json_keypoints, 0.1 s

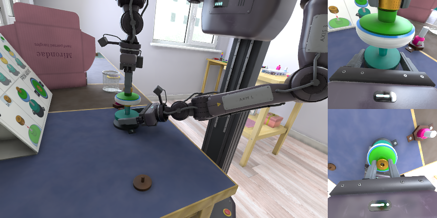R 443 -127 989, 0 0 -100, -56 -83 0, 30. L 442 -126 877, 60 -74 -31, -78 -63 0, 90. Base. Camera 720 385 1173, -61 -68 -40, -77 62 12
{"right": {"points": [442.3, -126.2, 1109.4, 456.7, -106.1, 989.4, 428.6, -147.5, 989.5]}, "left": {"points": [370.0, -37.0, 914.8, 399.0, -160.1, 877.1, 484.4, -91.3, 877.6]}, "base": [0.0, 0.0, 0.000]}

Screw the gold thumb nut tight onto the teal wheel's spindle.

{"right": {"points": [442.7, -125.9, 1108.8, 461.8, -115.5, 988.8, 423.5, -137.5, 988.9]}, "left": {"points": [370.2, -37.5, 914.8, 401.3, -158.9, 877.5, 482.2, -93.8, 877.5]}}
